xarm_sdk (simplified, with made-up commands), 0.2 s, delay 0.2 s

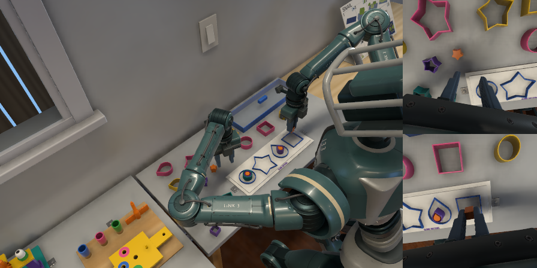R 344 -120 73, 0 0 -100, 7 -100 0, 16. L 407 179 74, -1 0 -100, -38 -93 1, 39. Base. Camera -140 649 963, 57 -40 -71, -66 -75 -10
right.set_servo_cartesian([344.1, -120.0, 73.3, -179.9, 0.2, 4.1])
right.set_gripper_position(127)
left.set_servo_cartesian([406.7, 178.6, 74.1, 179.6, 0.4, -22.2])
left.set_gripper_position(299)
base.move(0.0, 0.0, 0.0)

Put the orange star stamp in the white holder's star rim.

right.set_servo_cartesian([332.2, -116.3, 69.3, -180.2, 0.5, 0.1])
right.set_gripper_position(97)
left.set_servo_cartesian([449.0, 200.3, 58.6, 179.9, 0.2, -21.7])
base.move(-0.1, 0.0, 0.0)
